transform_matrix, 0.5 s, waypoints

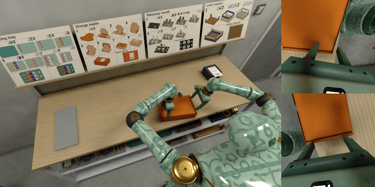R 560 -58 85, 1 38 -92, 100 -5 0, 95. L 515 167 96, -16 0 -99, -99 4 16, 58. Base. Camera 11 435 1007, 60 -10 -79, -18 -98 -1
right matrix: 0.043 0.999 0.014 0.560 0.923 -0.045 0.382 -0.058 0.382 -0.004 -0.924 0.085; gripper: 0.095
left matrix: -0.037 -0.987 -0.159 0.515 -0.999 0.038 0.000 0.167 0.006 0.159 -0.987 0.096; gripper: 0.058
base: 0.000 0.000 0.000

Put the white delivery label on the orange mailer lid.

right matrix: 0.026 0.995 0.095 0.537 0.973 -0.047 0.225 -0.084 0.228 0.087 -0.970 0.131; gripper: 0.060
left matrix: -0.034 -0.997 -0.066 0.525 -0.988 0.043 -0.148 0.189 0.150 0.061 -0.987 0.153; gripper: 0.020
